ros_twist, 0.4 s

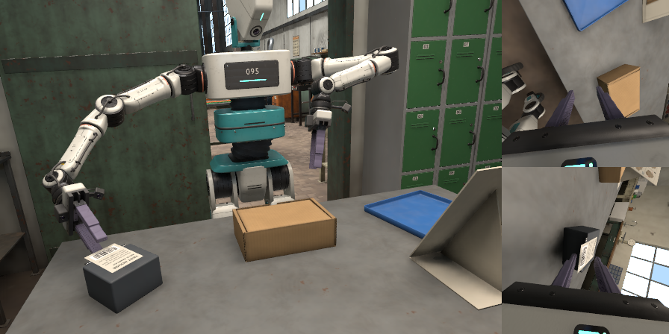R 624 -500 89, 78 48 -40, 31 26 91, 44. L 410 130 151, 30 -24 -92, 93 -16 34, 55. Base. Camera 1388 -295 460, -94 20 -28, 23 97 -6

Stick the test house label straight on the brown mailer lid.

right_twist: {linear: {x: 0.000, y: 0.000, z: 0.000}, angular: {x: 0.00, y: 0.00, z: 0.00}}
right_gripper: {position: 0.009}
left_twist: {linear: {x: 0.000, y: 0.000, z: 0.000}, angular: {x: 0.00, y: 0.00, z: 0.00}}
left_gripper: {position: 0.055}
cmd_vel: {linear: {x: 0.000, y: 0.000}, angular: {z: 0.000}}
